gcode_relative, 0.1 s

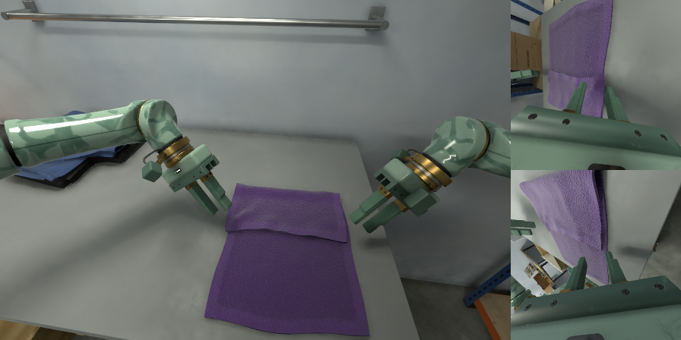R 526 -154 880, -27 61 -75, 13 -75 -65, 35. L 527 134 876, -26 -60 -75, 13 75 -65, 35. Base. Head 8 40. Camera 209 12 1253, 76 11 -64, 14 -99 0

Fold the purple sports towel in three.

T1 G91 G1 X-4.5 Y-4.2 Z6.8 A0.2 B-1.2 C0.0 S34.9
T2 G91 G1 X-4.9 Y4.3 Z6.6 A-0.1 B-1.3 C0.0 S34.9
